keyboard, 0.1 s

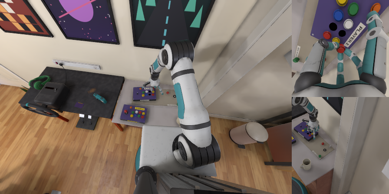R 71 885 587, 0 100 0, 36 0 93, 20, tips 0 -18 145, 93 -30 143, 11 15 146, -10 14 145, -98 -32 141. Camera 970, 0 87 48, 100 0 0

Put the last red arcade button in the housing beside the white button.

> a9 f3 s4 q2 x14 thumb 0 1 0 middle 0 -1 -1 little 1 0 1
